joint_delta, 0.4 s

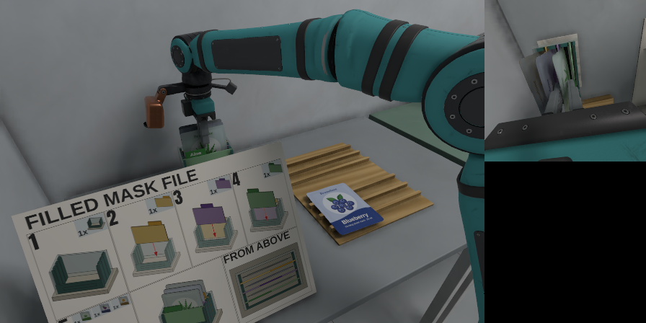R joints -39 19 79 1 82 -67, 671 500 148, -2 1 -100, -96 -27 2, 12. Camera -15 463 527, 82 -8 -56, -13 -99 -5

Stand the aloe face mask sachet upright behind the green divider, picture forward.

R500499476500525500500
